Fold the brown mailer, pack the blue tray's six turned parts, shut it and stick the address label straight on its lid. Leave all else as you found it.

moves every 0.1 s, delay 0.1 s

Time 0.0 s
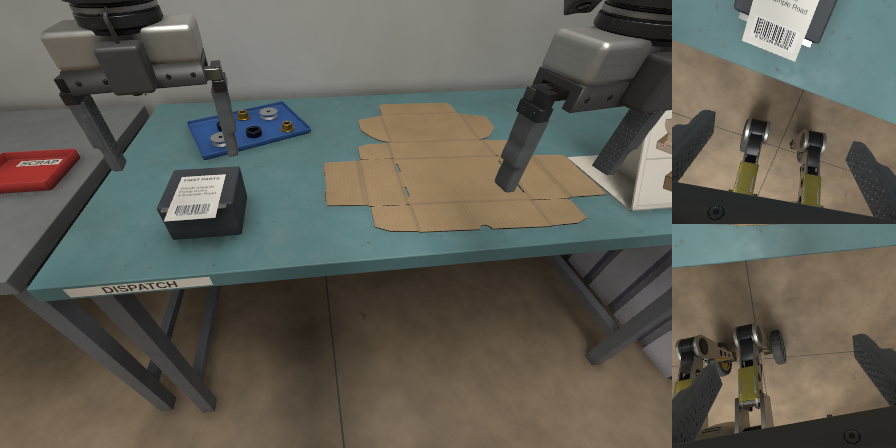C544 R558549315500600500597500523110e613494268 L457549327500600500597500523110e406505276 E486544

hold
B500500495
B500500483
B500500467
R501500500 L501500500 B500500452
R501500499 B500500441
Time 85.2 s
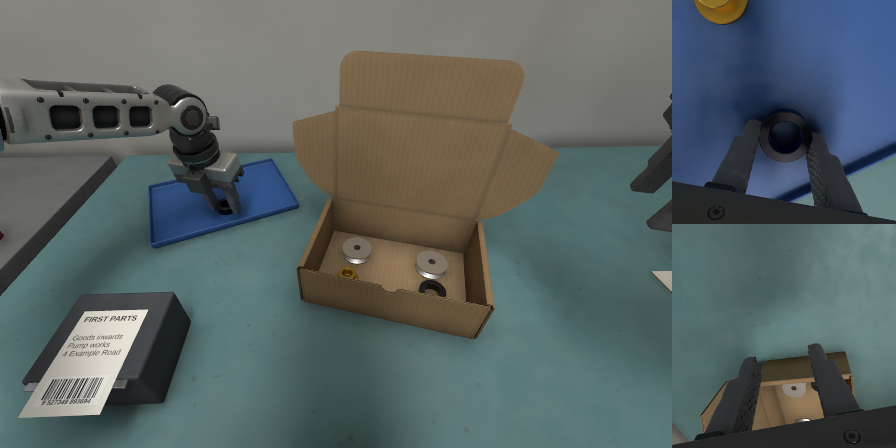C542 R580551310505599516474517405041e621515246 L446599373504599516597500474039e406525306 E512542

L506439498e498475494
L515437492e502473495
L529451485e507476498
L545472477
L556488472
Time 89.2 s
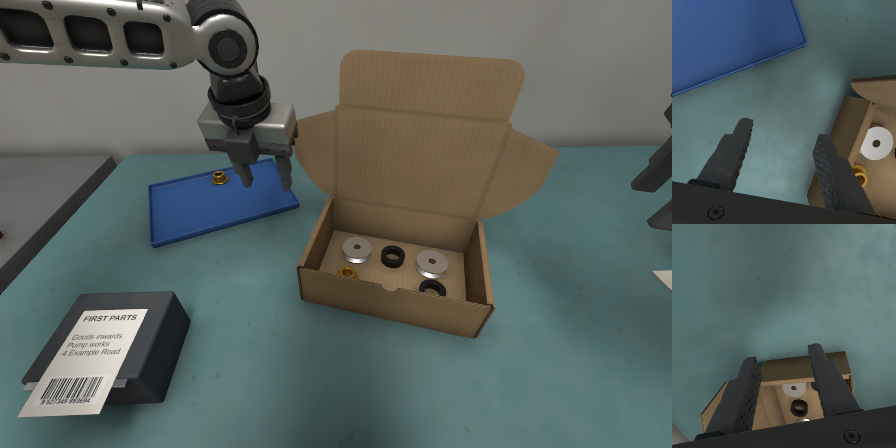C542 R580550310505599516474517405041e621515247 L470572355503597523599500486052e408509303 E512542

L453500541502496501500e489507495
L456500544502496501500e497506500
L461500548502496500500e505507506
L465501552502496500500e515508513
L470506553503497500500e522512518
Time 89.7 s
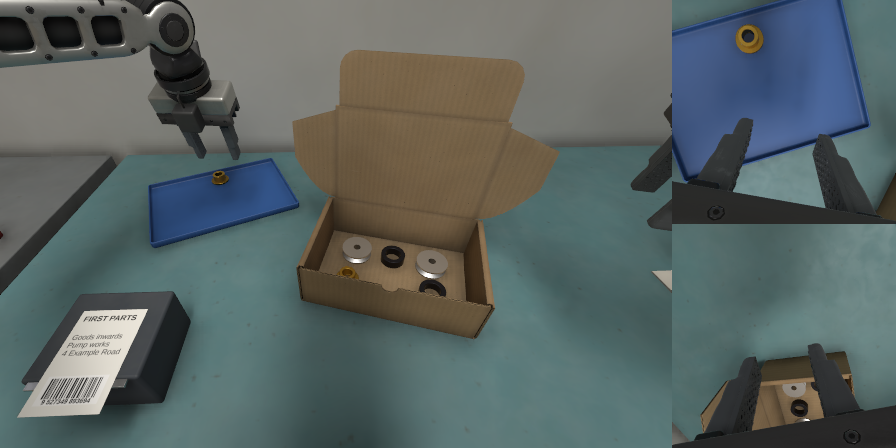C542 R580550310505599516474517405041e621515247 L446572381501597526600500493052e408514305 E512542

L474515551503496500500e528517520
L479530540503495500500e526523519
L489547525503496500500e517527512
L496544512503497500500
L500522504
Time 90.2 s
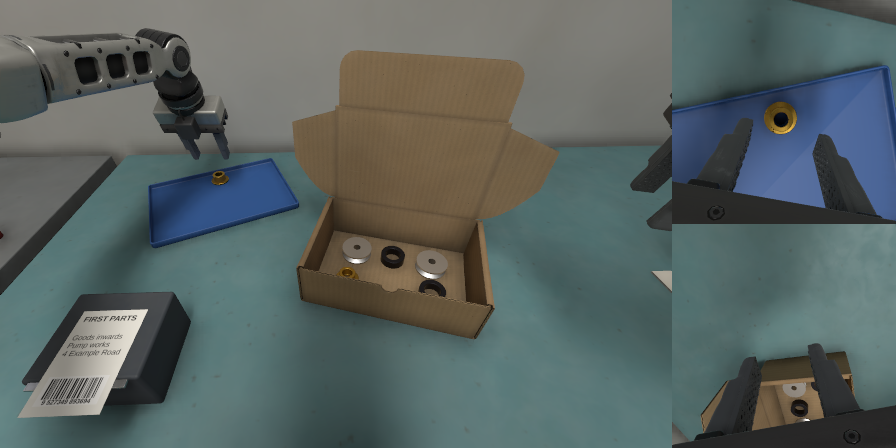C542 R580551310505599516474517405041e621515246 L436590398500595530600500500052e418526313 E512542

hold
hold
hold
L501509501500500500486
L500518502
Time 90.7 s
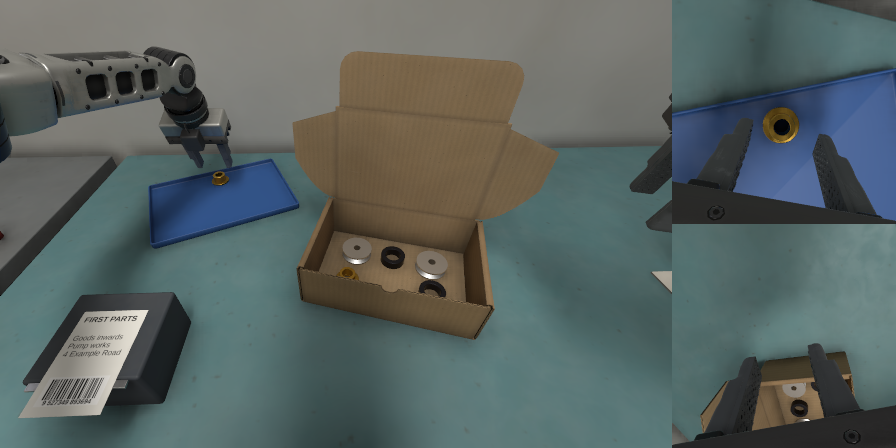C542 R580551310505599516474517405041e621515247 L437593399500595531600500501043e419528313 E512542

L500522501
L501519501
L501511500
hold
hold
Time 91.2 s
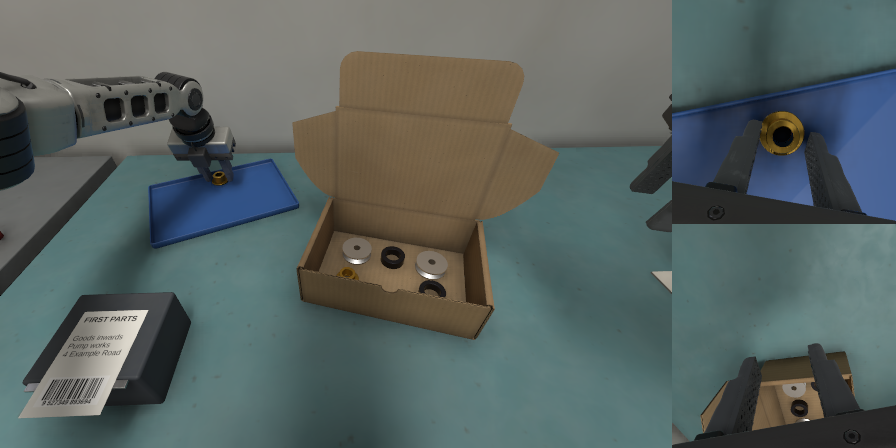C542 R580551310505599516474517405041e621515247 L437600399500595531600500500038e420532314 E512542

hold
L500500500500500500462
hold
hold
hold
L500495500
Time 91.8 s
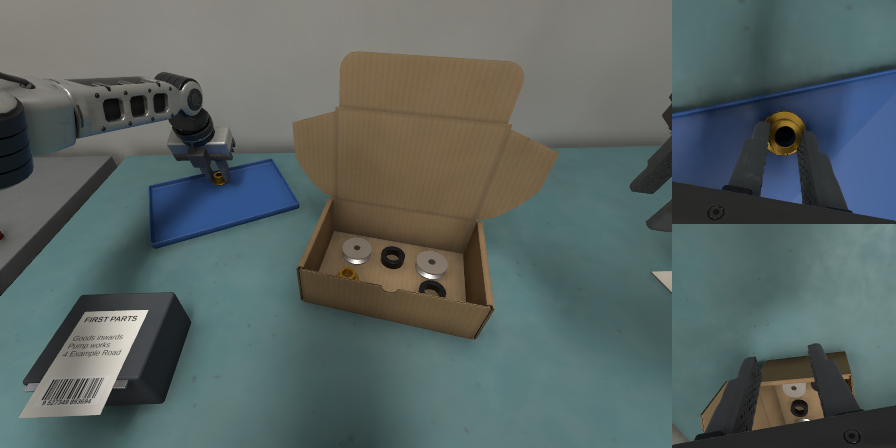C542 R580551310505599516474517405041e621515247 L437600399500595531600500500025e420532314 E512542

L500472500
L501446499e495472496
L506437489e488465490
L511444477500501500500e480467485
L516465465500503500500e473475480
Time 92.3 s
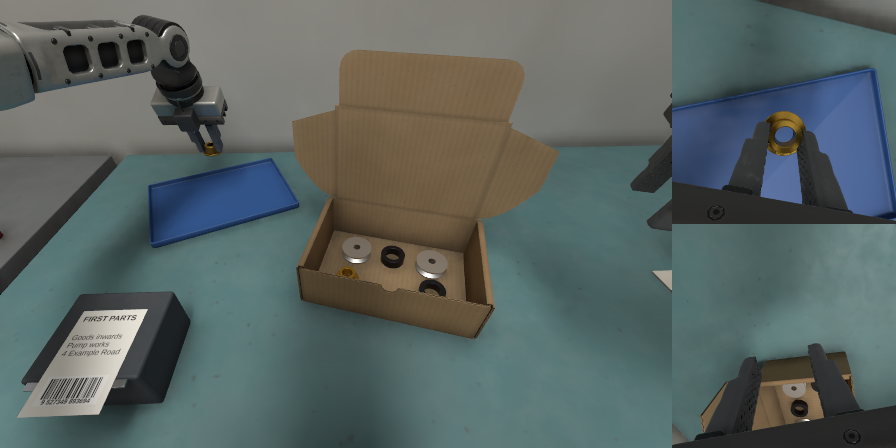C542 R580551310505599516474517405041e621515247 L439575394500595532600500500025e414518309 E512542

L521485455499504500500e472484479
L526495449499504500500e474489479
L531498444499504500500e479492482
L536500444499504500500e487493487
L542501448499504499500e496493494
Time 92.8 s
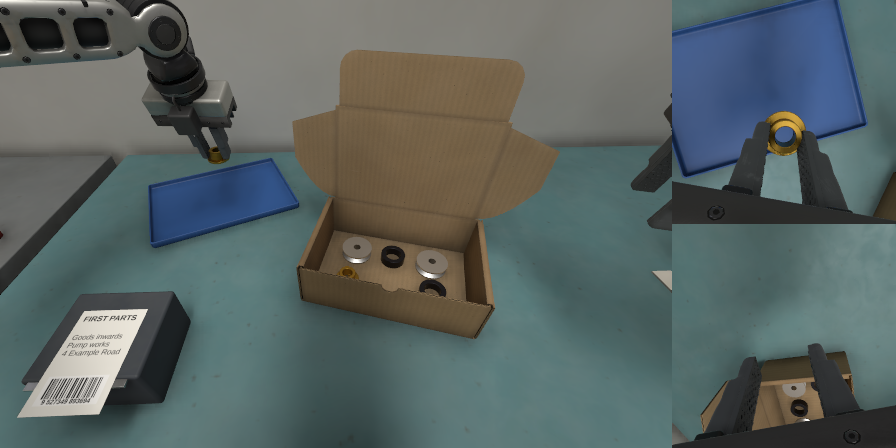C542 R580550310505599516474517405041e621515247 L454570366502595532600501492025e401511299 E512542

L547501451499504499500e506491501
L550500454499505500500e515489507
L552501456499505500500e524487512
L554501459499505500500e530486515
L556500463500505499500e538486516
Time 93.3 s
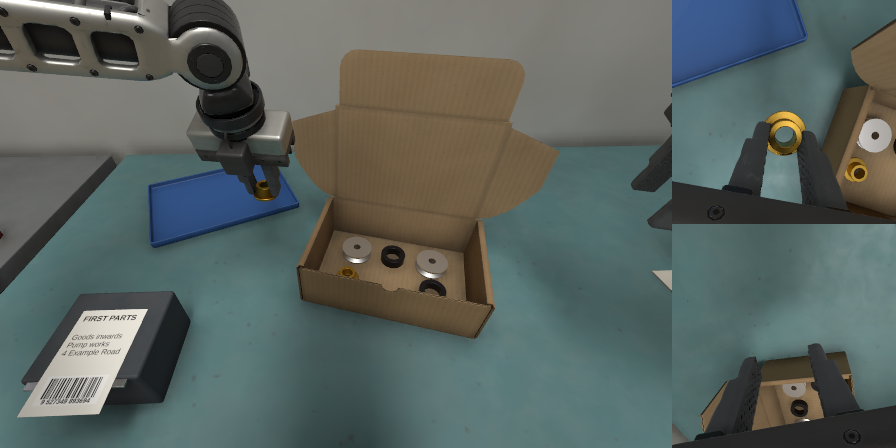C542 R580551310505599516474517405041e621515247 L481570341504595531599501484025e411505303 E512542

L559501468500504499500e547487517
L562501473500504500500e555490517
L563502478499505500500e559494514
L557515483499504499500e555501511
L547533488500503499500e550513511
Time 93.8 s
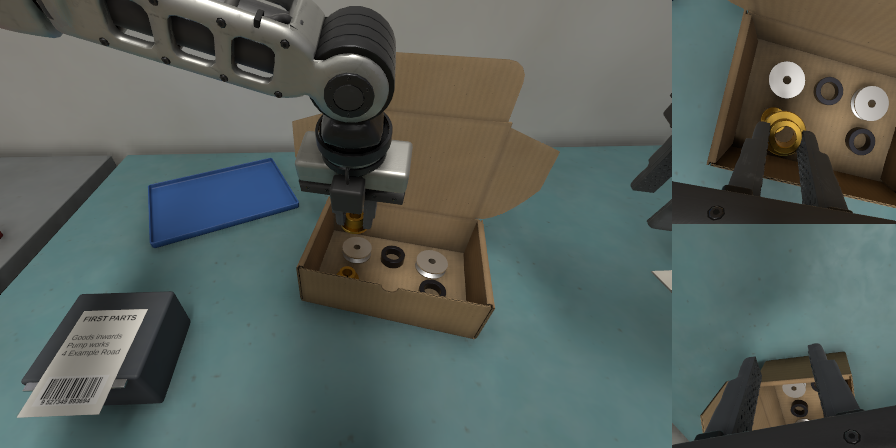C542 R580550310505599516474517405041e621515247 L513573327507595530597501476025e441500311 E512542

L531550493e538525512
L513560499e524530511
L502553502
L499534502
L499517501
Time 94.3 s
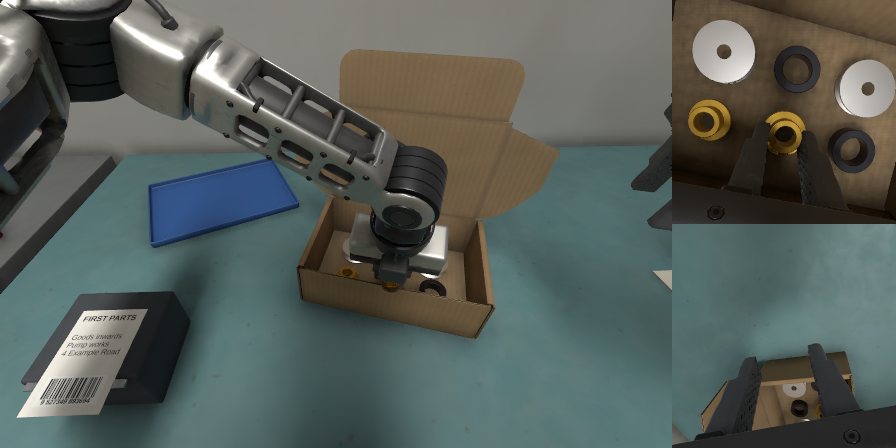C542 R580550310505599516474517405041e621515247 L522599325508595530597500475025e454513315 E512542

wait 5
L499501501
hold
L499501500
hold
hold
R492492519497500507500 L500501500500501500515
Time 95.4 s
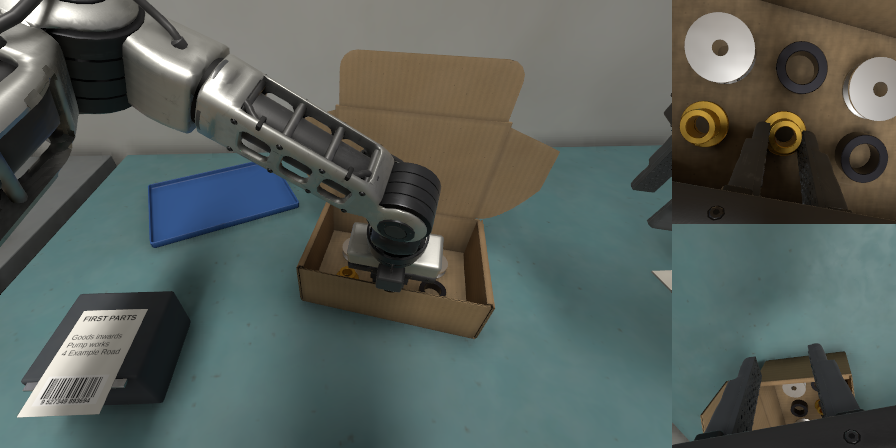C542 R580550310505599516474517405041e621515247 L522600325508595530597500475025e454514316 E512542

R484485537495499513500 L500497500
R482485545494499515500 L499475500500500500500
R486487545494499516500 L499451498
R495493544494499515500 L498442499e486469490
R503499543495499512500 L494445501e484471489
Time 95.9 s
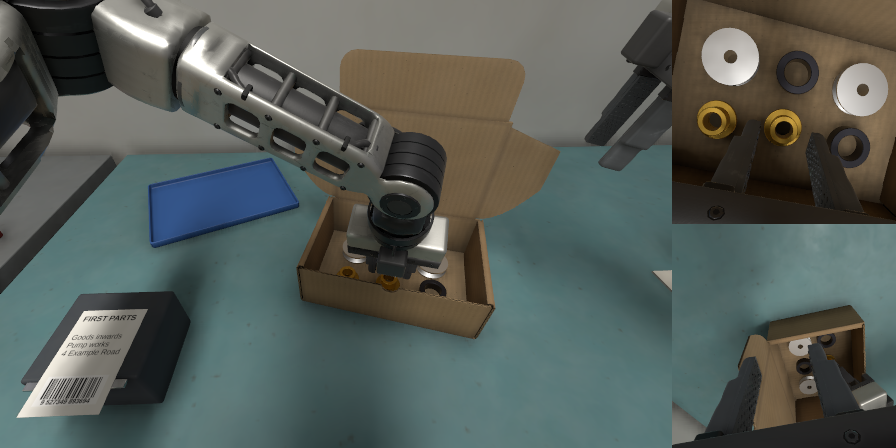C542 R573544330480598506473501404041e609514266 L521586325508595530597500474040e449505313 E512542

R504502529497499508500 L488455505499510500500e473482491
R501501511 L481466510499523500500e461495494
L474472514499532500500e453504495
L469475517499535500500e451510494
L467477519498536500500e455513492
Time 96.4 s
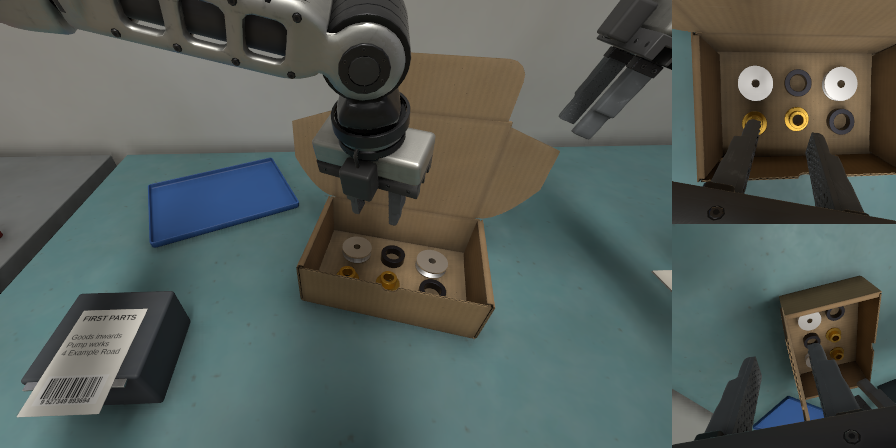C542 R574544340470595502475494403041e604514272 L511565330518595524581499441040e427503309 E512542

L466478520498537500500
L466478520499538500500
L466477520499537500500
L467477519499537500500
L468478519499537500500e497504500
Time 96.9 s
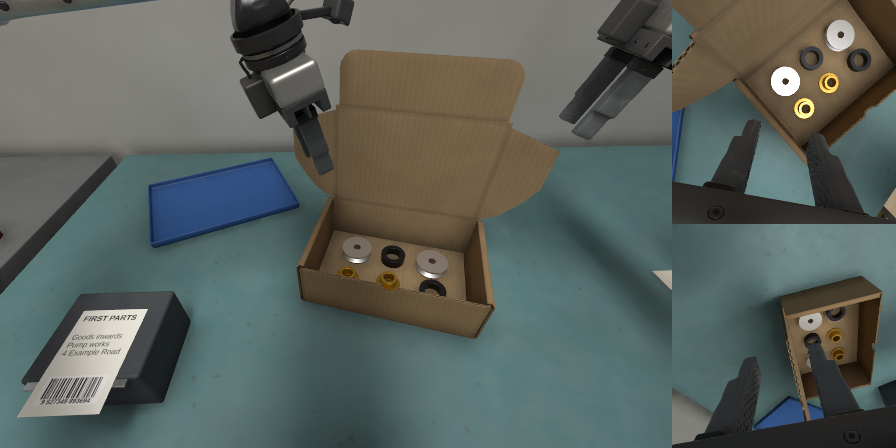C542 R574544340470595502475494403041e604514272 L492551341529596503524496403040e412510306 E512542

L473482522500534500500e507500504
L480486525500529500500e517499509
L491492533500518501500e528499513
L502497543500507501500e540500516
L506501540e541499514
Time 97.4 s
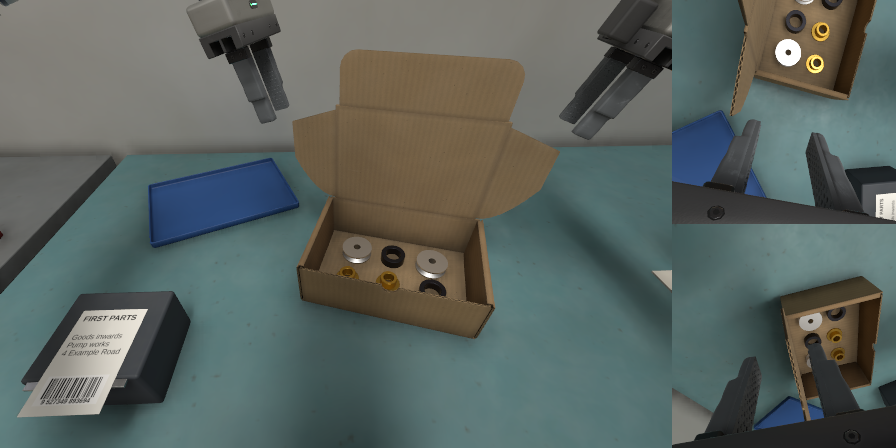C542 R574544340470596502475494403041e604514272 L482543356528595487475494403040e424510312 E512542

L504502522
hold
hold
hold
L501500500501500500500
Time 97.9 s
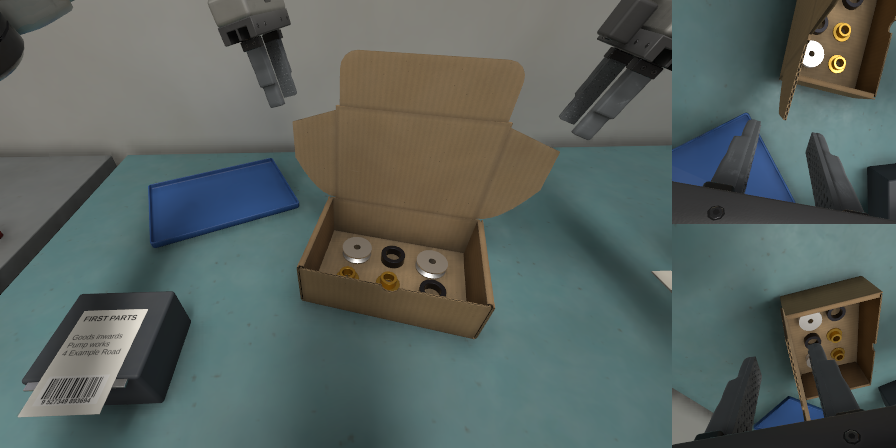C542 R574544340470595502475494403041e604514272 L483544364527595487474494404040e430510313 E512542

R500501500
R497509498501501500500 L503509498502499500500
R494520497502502499500 L507520495503498500500
R492526498502502499500 L508526495
R492526500 L508525497
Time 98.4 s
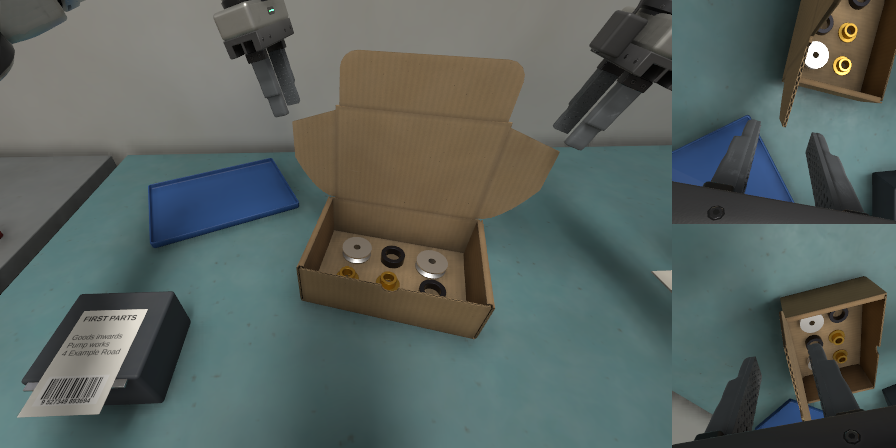C542 R572550339471596504473496404041e607518270 L485550363527596491476497403040e426513313 E512542

R495518500 L505517499
R498507500 L502506499
hold
L500500500
R500500500500500500460 L500500500500500499460
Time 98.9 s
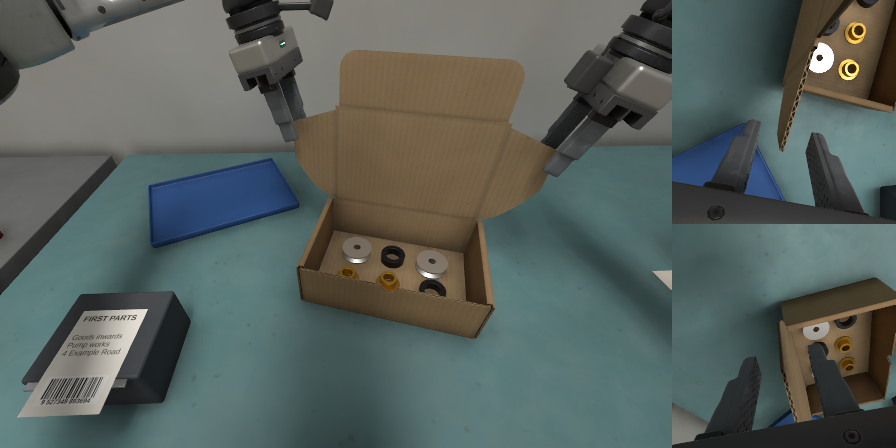C542 R571556339471596505472497404041e607520269 L487555362527596491476497403040e425515313 E512542

L500500500
hold
hold
R500500500500501500500 L500500500500499500500
R498499495500511500500 L499500494500488501500
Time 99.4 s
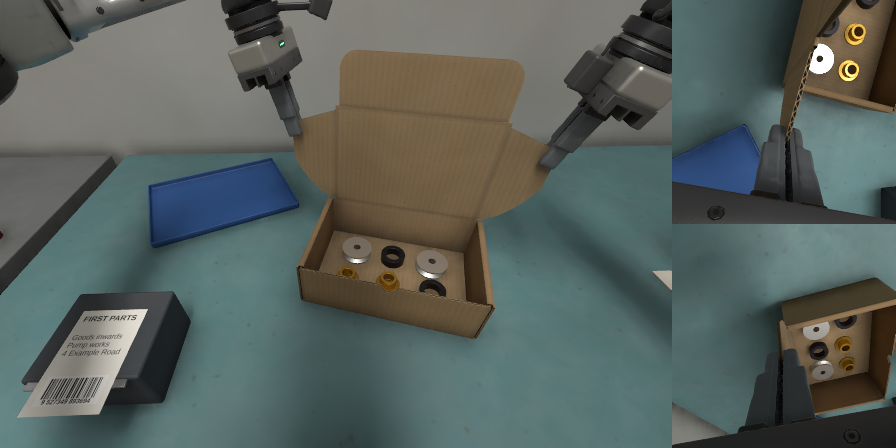C542 R571556339472596505472497404002e608520269 L487556362528596491476498403002e425516313 E512542

R495499488500525500500e514494483 L499500487500475501500e478493490
R490499484500536499500 L501500482501465501500e475489487
R487499483499541499500 L503500479500459501500e479488487
R483499485499543499500 L507499479499457501500e489487490
R480499487499544499500 L511500480499456501500e498485493
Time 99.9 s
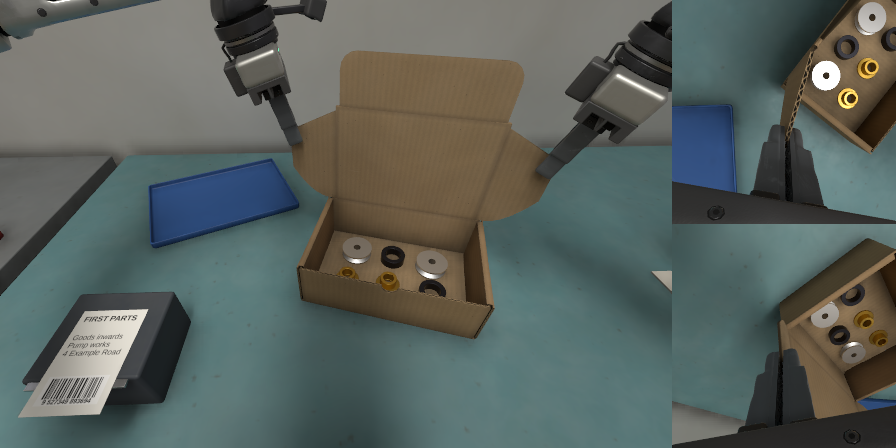C542 R566556332481596520424498435002e614516260 L487555354527596508534499406002e414510307 E512542

R478499489500544499500 L514500481501456501500e506482496
R477500491501543499500 L515501483502456500500e513481499
R477501494503540499500 L516502485503459499500e518481500
R479503495506536499500 L515504486505463498500
R483506492510526499500 L510506485509474496500
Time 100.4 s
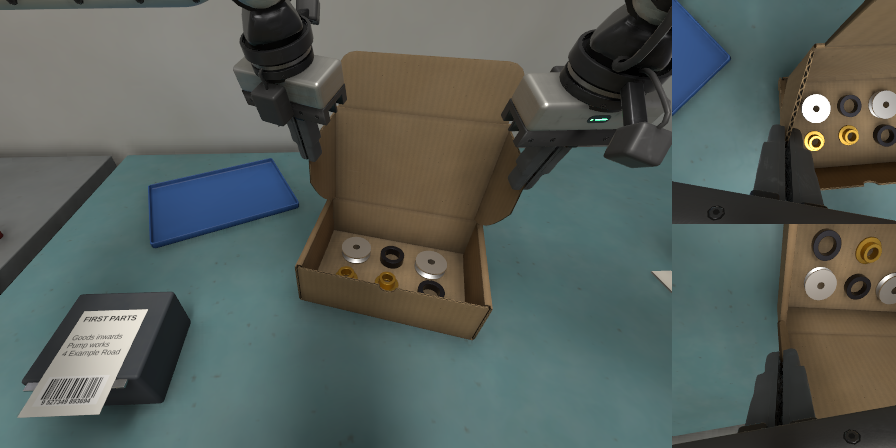C542 R555556327504595531401501511002e607507265 L495556344512595530591501460002e420500306 E512542

R488508488514514498500 L504509484513485495500
R492512485517506497500 L499513484517493495500
R495515484519502495500 L496515484519498495500
R496516484519499495500 L494517485519501496500
R498516485517497495500 L495516486517503497500
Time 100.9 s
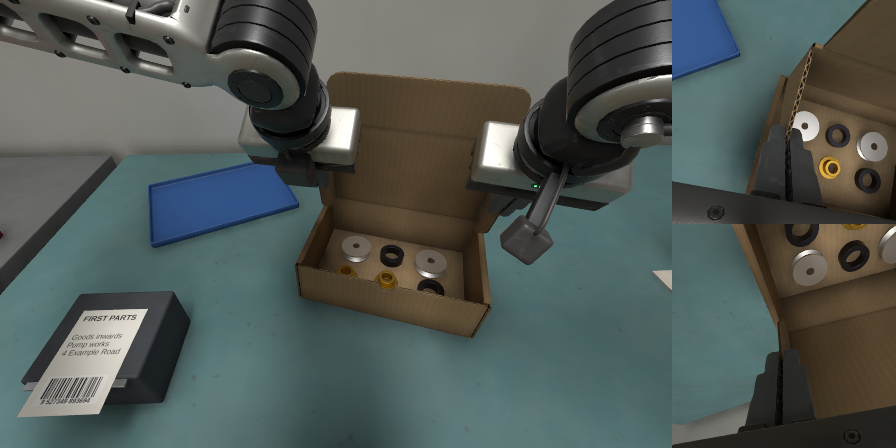C542 R550562320517580557405499530002e607507265 L496562335515579559598498478002e418500304 E512542

R499510490511498497500 L497510491511502498500e502503503
R499504496 L499504497
R500501499500500500500
hold
L500500500500500501540
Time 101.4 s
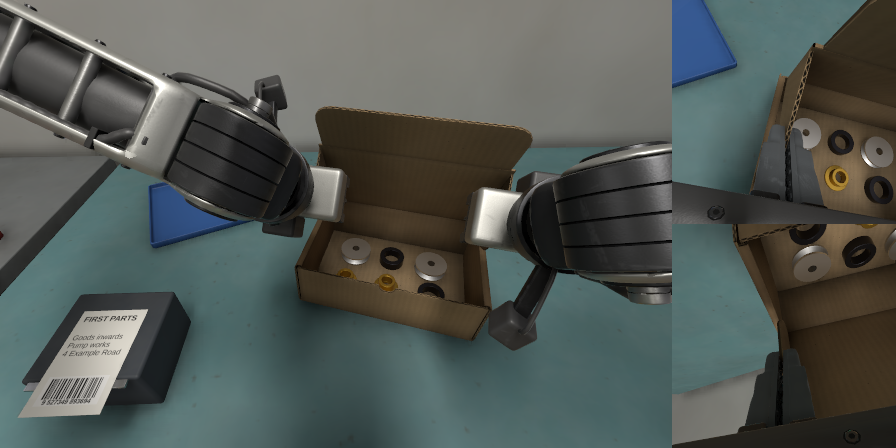C542 R549566317519571568404500528002e607509266 L494566332519570569597499475002e418501305 E512542

L500500500499500501540
L500500500499500500540
R499500500 L500500500500499500540
L500500500500499500536
L500500500500500500500
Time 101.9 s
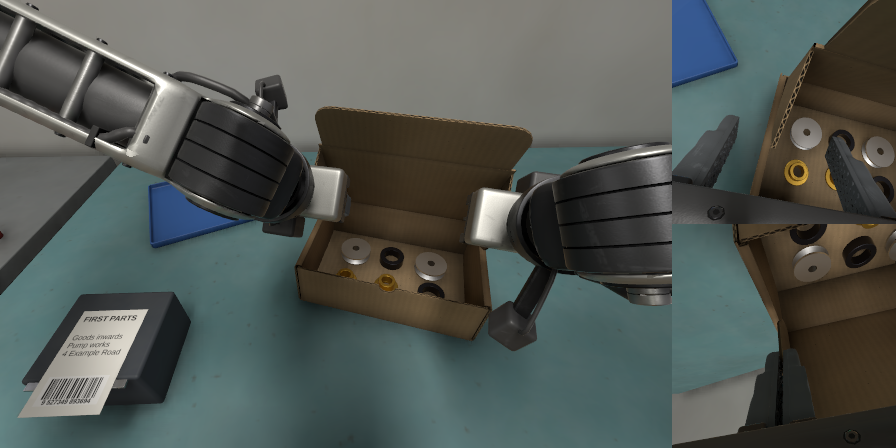C542 R549566317520571568404500528002e607509266 L494566332518570569597499476080e418501305 E512542

L499499500
L494487490491501504500e488499493
L488471478480503508500e477501488
L486466480482512512500e477501487
L488469492491524516500
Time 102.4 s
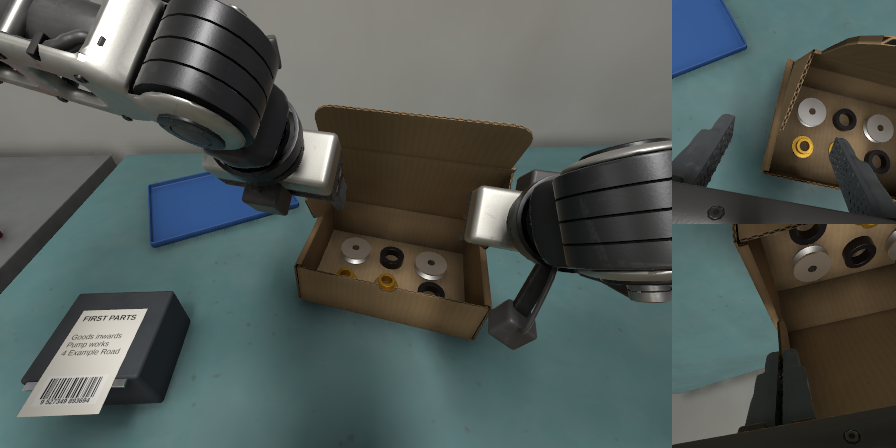C542 R549566317520571568404500528002e607509266 L490556325514584552594504468080e411501301 E512542

L488470502497530518500
L487469506498532518500
L491469508499532518500
L498471510499532518500
L508474514496532516500e517489505
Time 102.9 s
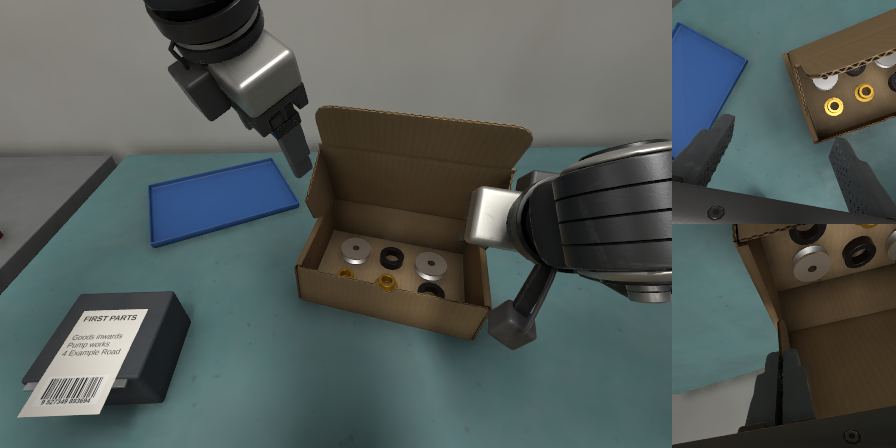C542 R549566317520571568404500528002e607509266 L485539329512590541554529421080e408498298 E512542

L518477517494533514500
L526480518493533514500
L530482519492533513500e545489515
L532486518493530512500e549489512
L534490516495526510500e551494511
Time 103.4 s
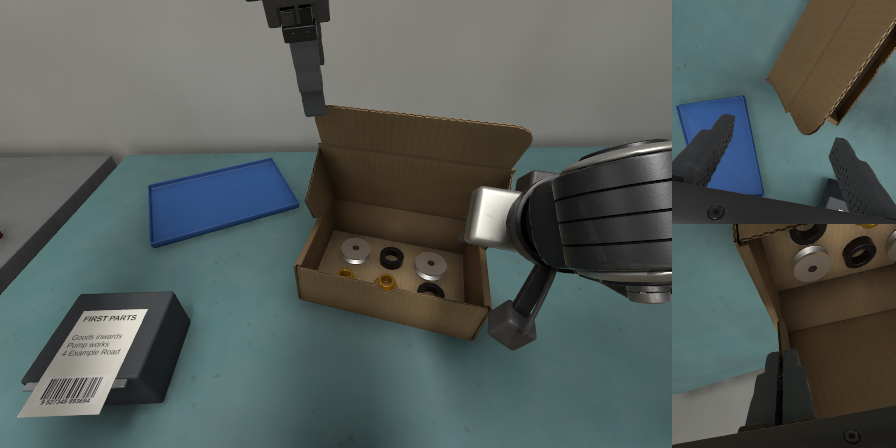C542 R549566317520571568404500528002e607509266 L499528338507597521491522403080e429493304 E512542

L542502511497518506500e551500510
L550514505e549504507
L536518494505501499500
L510517481511499498500
L495515478513499496500e475500499
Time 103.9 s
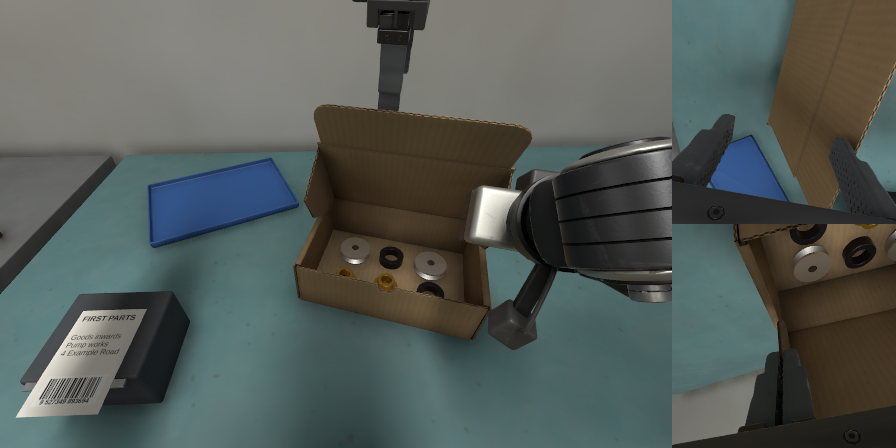C542 R549566317519571568404500528002e607508266 L517534337506597524475525407079e445492307 E512542

L494517482513500496500
L496519487512500497500
L498519492511500497500
L499518497509500497500
L500516501507500498500
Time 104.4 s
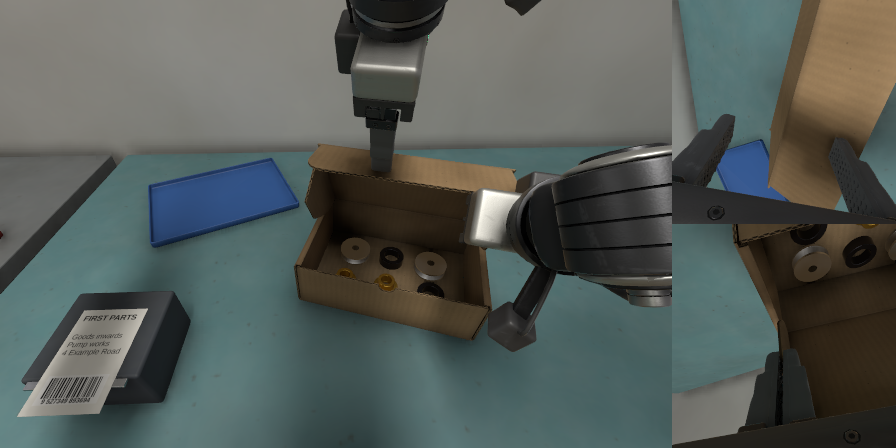C542 R549566317520570568404500528002e607509266 L516542330512588545477547415080e437493306 E512542

L500511502505500499500
hold
hold
R500501500500500501523 L499497501496501501500
R499501498498500501500 L498493500493502502500
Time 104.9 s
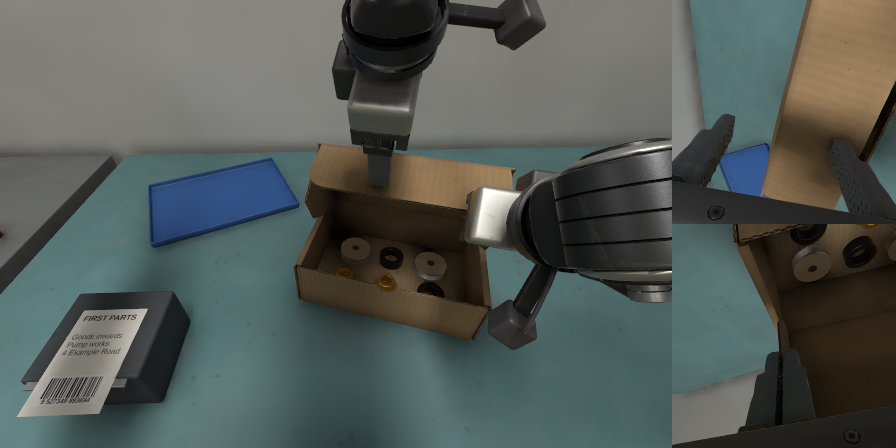C542 R549566317519571568404499528004e607509266 L516544330513587547476548416080e437493307 E512542

R495503484491501503500 L498494501493501502500
R494505471485501505500e503494494 L499496502495500501500
R513508476485496508500e524503470
R535510488487491511500e546519443
R547513497488489514500e548531430 L499505498500500501500
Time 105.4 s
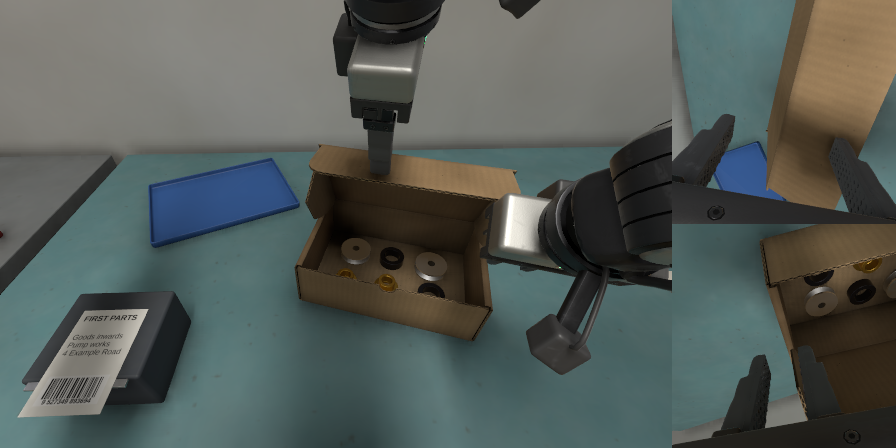C542 R555569307506586551403493523025e617511252 L516542330512591540475541413080e437494307 E512542

R550515505487487515500 L497512492498500501500
R542517519488488516500 L496519487497500501500
R526517540490491515500 L495523485497500501500
R514518553491494514500 L495525486497500500500e497505502
R509518555492495513500 L496526488497500500500
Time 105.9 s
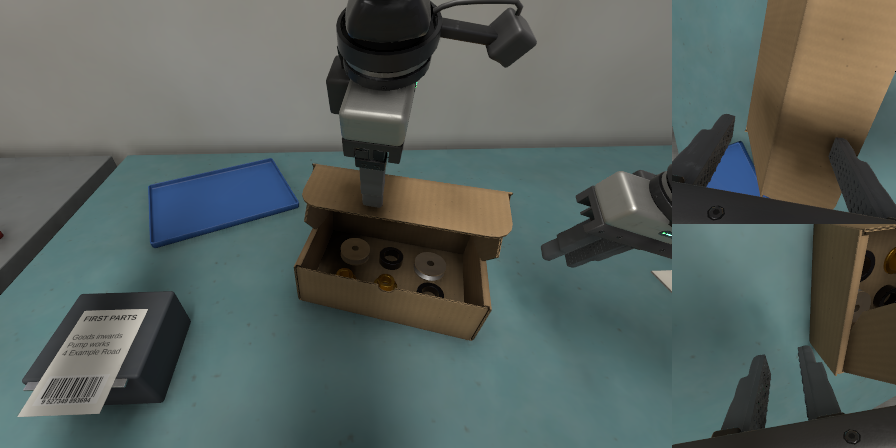C542 R573578322471591531406467510025e624523243 L513551324511593535474537411080e436496308 E512542

R504517553493496512500 L497524489497500501500
R496516549493497511500 L497522492498500501500
R485515543492498509500 L498519494498500501500
R463512530492501506500 L498515496498500501500
R443508518493504503500e469501535 L499512498
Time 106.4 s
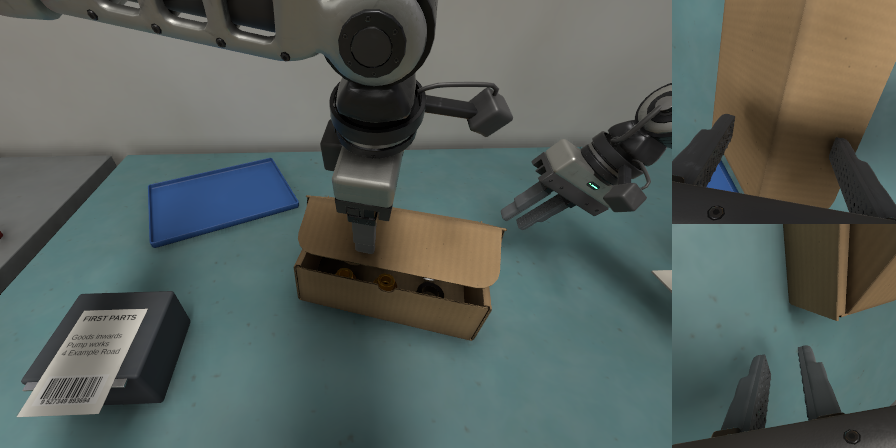C542 R567586346453587516414450513025e610530268 L512562319509595530473532409080e436500310 E512542

R435506511492505502500e468497530 L499507499
R435505509492505502500
R436505506492502502500
R442503503494499501500
R466501501497499501500 L500500502
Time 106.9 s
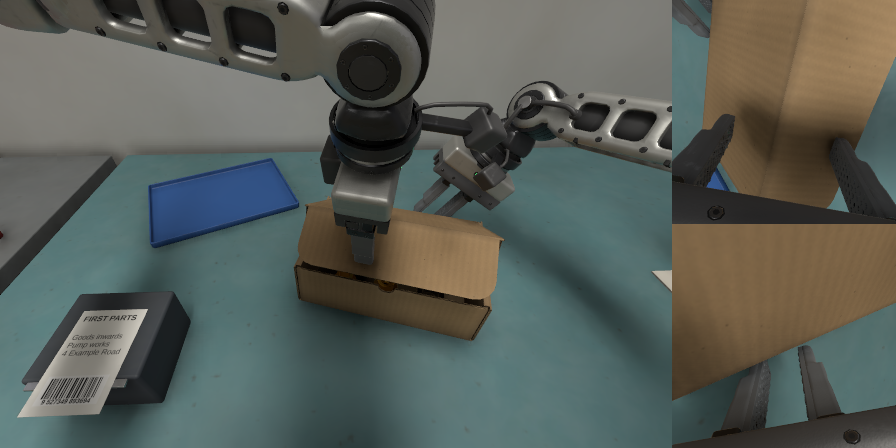C542 R533589351450586506417450524025e591531283 L512564318509595530473531409080e436501311 E512542

R490500500
hold
R500500499
L501502502502500499475
L500509503506500498500
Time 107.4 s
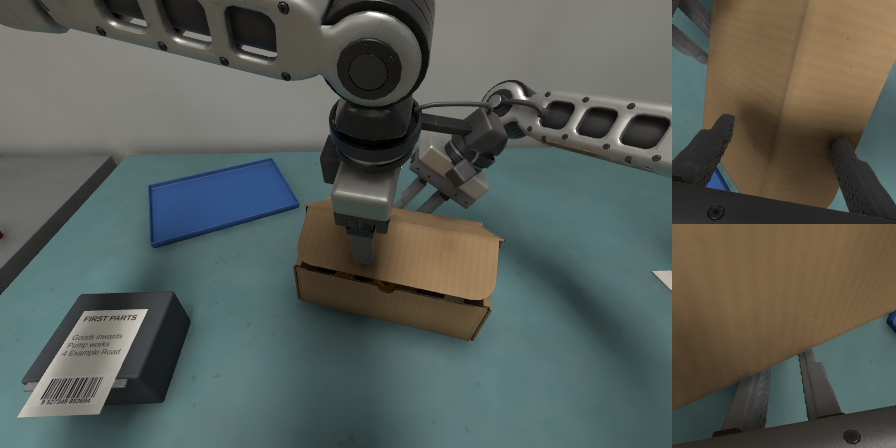C542 R530589352450586506417450525025e590531284 L512565319509594532473533409056e436501311 E512542

L500514506509500497500
L502515510504500499500
L503514514498500501500
L503513513
L502512508e504503502
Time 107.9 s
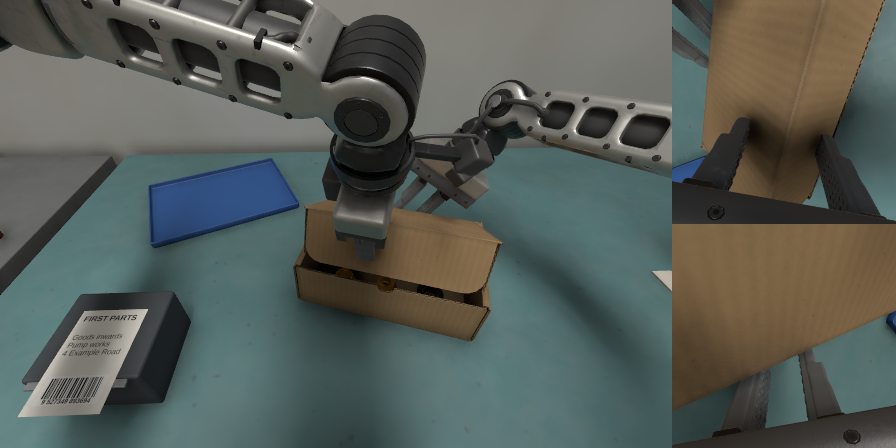C542 R530589352450586506417450525025e590531284 L513571322510594534473535410056e437505312 E512542

L500512503506499498500
L499514500512499497500
L499515498515500496500
L498513496513500497497
L497510492501500500496
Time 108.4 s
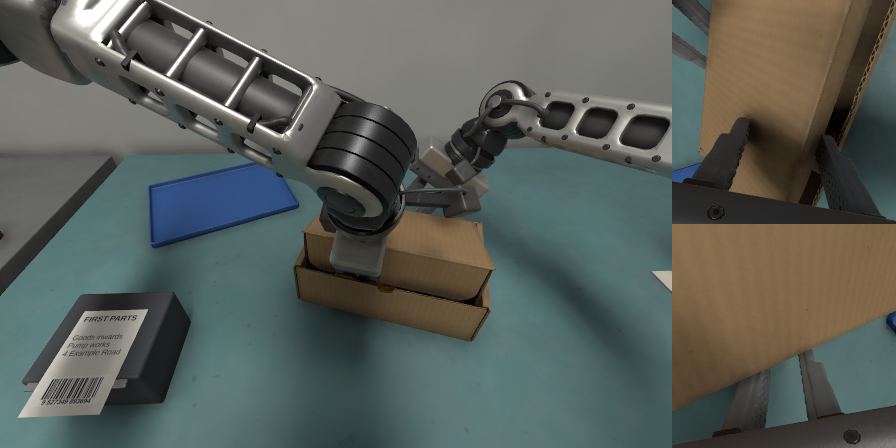C542 R530589352450586506417450525025e590531284 L512578321515585551476553418056e440505313 E512542

L497508489488500503508
L498507491478500506500
L498508493473500507500
L499507496476500506500
L499508497481500505500
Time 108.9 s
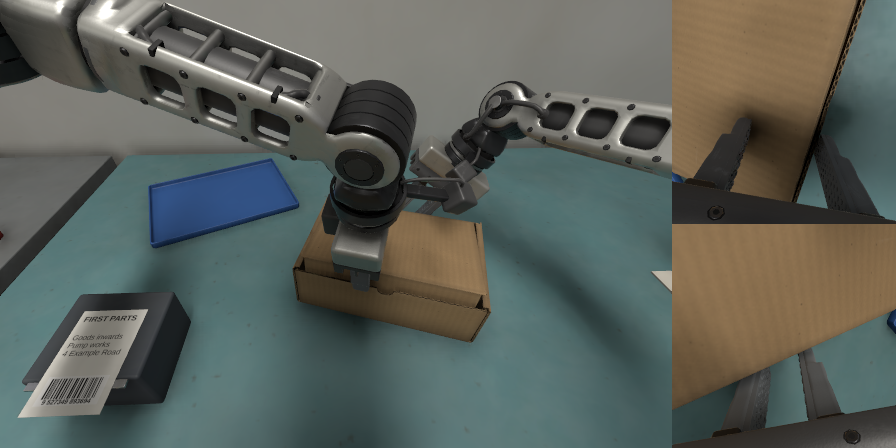C542 R530589351450586506417450525025e590531284 L511582317505598518473519406054e439510315 E512542

L500509498487500504500
L500509499491501502500
hold
hold
R502496500500500500515 L498498500e500495498
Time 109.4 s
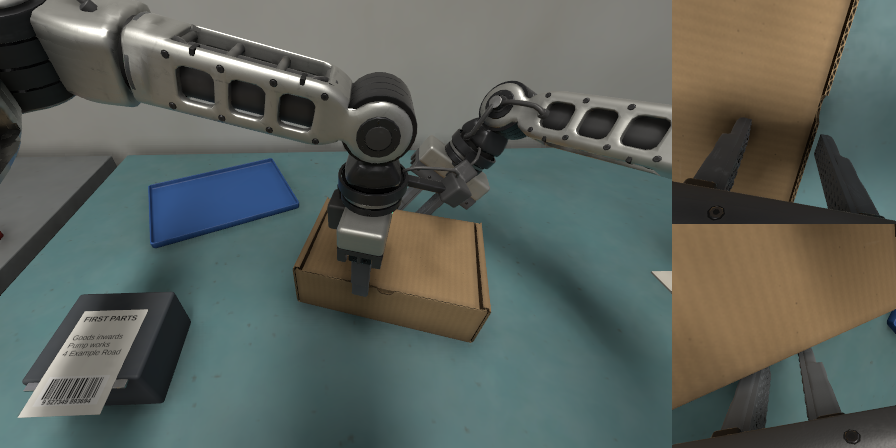C542 R531589351450586506417450525025e590531284 L511584317502600505472505404054e440514316 E512542

R512477503 L486479503
R523457504500499500500 L472457508500498500500
R528452498501497498500 L460454511501492499500
R528459491502494497500 L452464512502485498500e451487480
R523472487505484492500 L446473515503478497500e447493475
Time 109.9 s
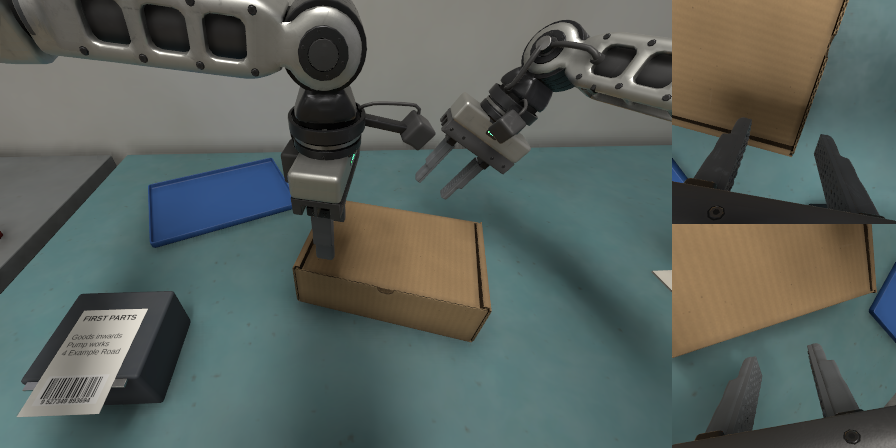C542 R542570350451587505415451520040e595522280 L494567322503600506483507402054e421506309 E512542

R519484483508474487500 L442478516503473496500e447501472
R519490478510469485500 L441481517503472496500e449506469
R521491475511469485500 L441482517503472497500e455509468
R521492473510469485500 L441482516504472497500e460512467
R521491472510469485500 L444483515504474497500e467513470
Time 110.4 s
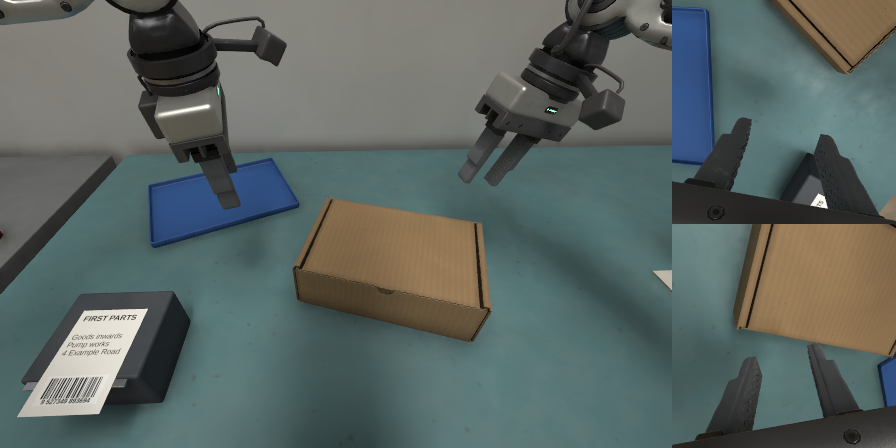C542 R553563338475597502410478463040e601513274 L462555331506599515535512407054e394510292 E512542

R521491472510469486500 L465490510502484498500
R521491473510469486500 L489497504
R522491474510469485500e519490474 L499500501500499501500
R521491473510469485500e519491472 L500500500
R521491472510470485500e520495469
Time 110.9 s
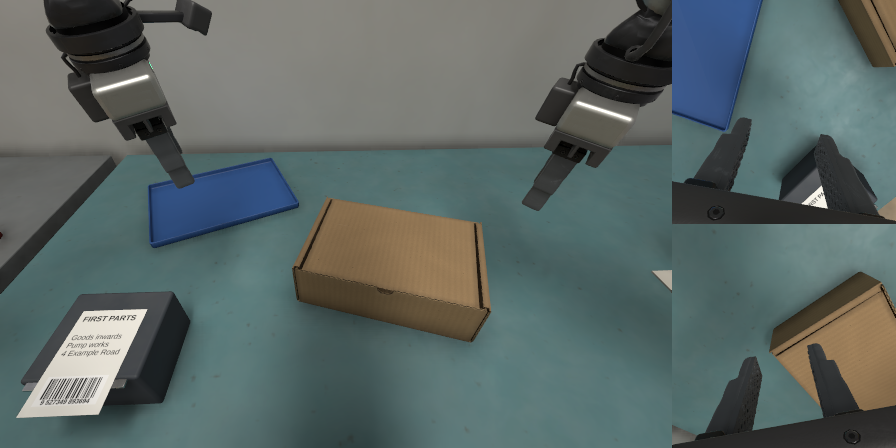C542 R565558323500599515447512416040e612508259 L453553333505598517549513414054e390512288 E512542

R519492474509472486500
R511495484506483492500
R503498495502494498500
hold
hold
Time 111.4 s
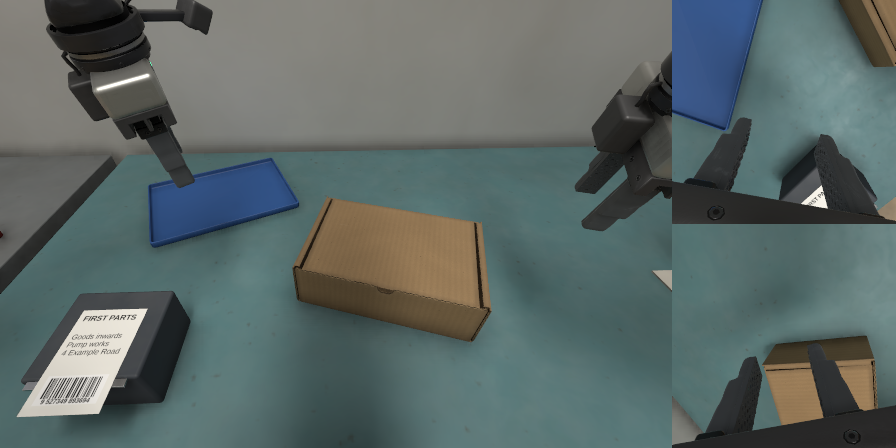C542 R570555315507597525474526407040e617508250 L453553334505598517549513414054e390512288 E512542

hold
hold
hold
L501499500
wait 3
B498500503
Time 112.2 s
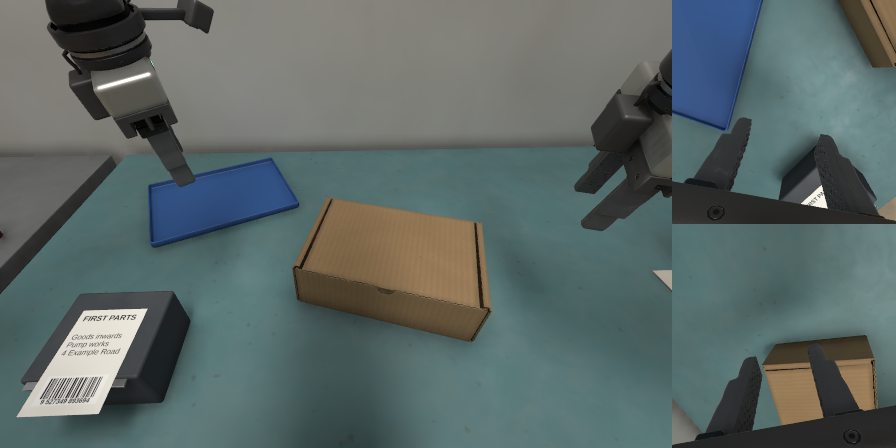C542 R570555315507597525473526407040e617508251 L453553334505598517549513414054e390512288 E512542

B493500511
R500500500 B487500522
L499500499 B481499534
B475499545
R499500500 L499500499 B470499554
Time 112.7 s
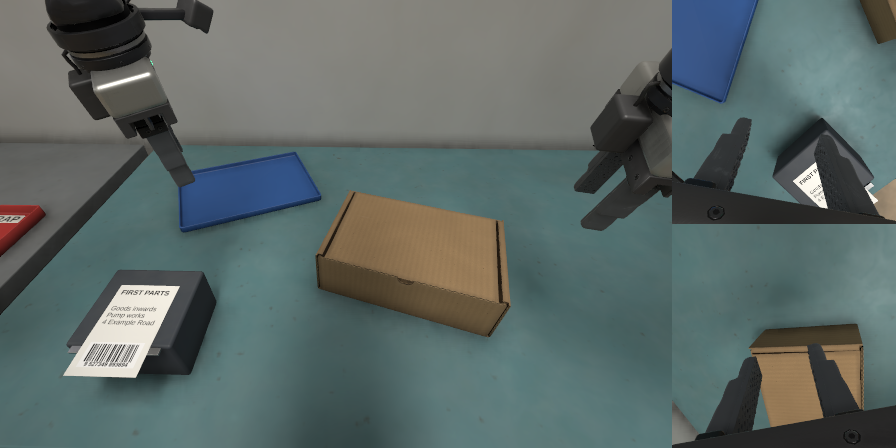C542 R570555315507597525473525407040e617508251 L453553333505598517549513414054e390512288 E512542

B465498561
R499499500 B462497567
L500499499 B459497572
B458497575
L499500500 B458497576
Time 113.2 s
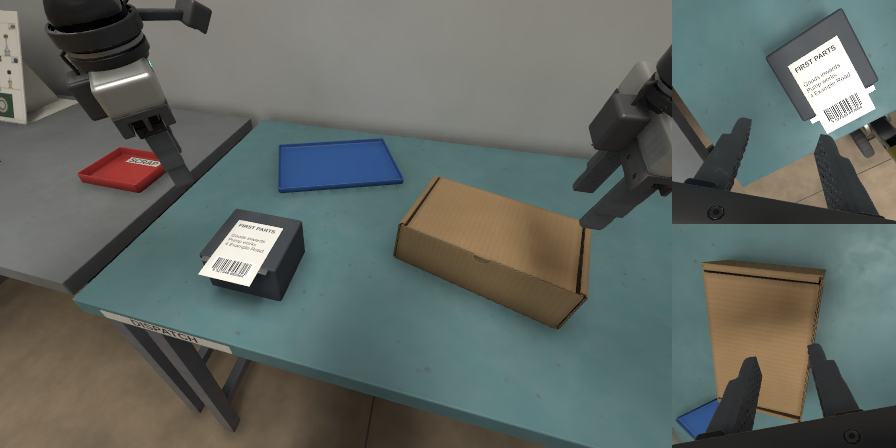C542 R570555316507597525473526407040e617508251 L453553333505598517549513414054e390512287 E512542

L500500500 B458497575
B460497572
B463498568
B466498561
B470499553
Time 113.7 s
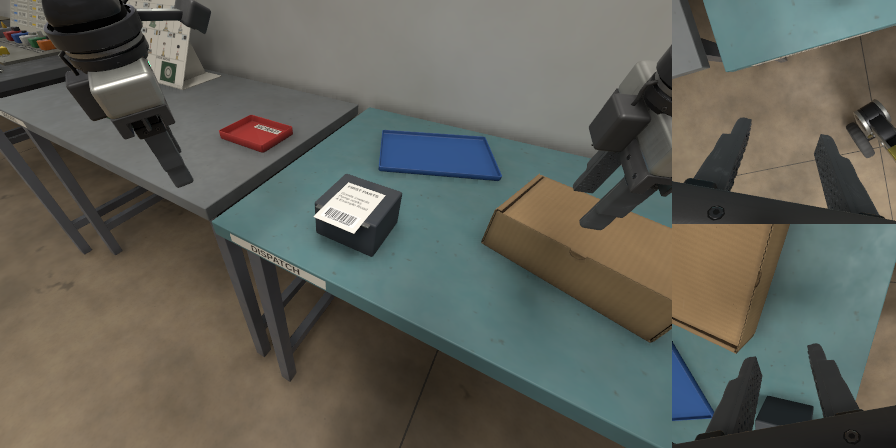C542 R570555316507597525473526407040e617508251 L453553333505598517549513414054e390512287 E512542

L501500500 B475499544
B482499533
R501501500 B488500522
R502501500 L502500501 B494500511
hold
